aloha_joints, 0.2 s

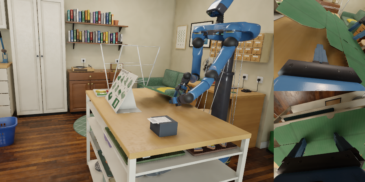R joints -38 -12 117 -13 -87 37, 380 -45 829, 38 0 -93, 0 100 0, 94. L joints 19 39 32 64 -96 66, 604 188 865, 6 -93 -37, -100 -7 0, 0. Torso joints 689. Base. Camera 1486 1577 1309, -38 -90 -22, -93 38 5
[0.336, 0.672, 0.551, 1.117, -1.676, 1.149, 0.00, -0.666, -0.216, 2.045, -0.234, -1.521, 0.639, 1.00, 0.689, 0.000, 0.000, 0.000]

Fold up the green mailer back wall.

[0.274, 0.663, 0.537, 1.138, -1.649, 1.140, 0.00, -0.664, -0.214, 2.041, -0.234, -1.521, 0.638, 1.00, 0.688, 0.000, 0.000, 0.000]
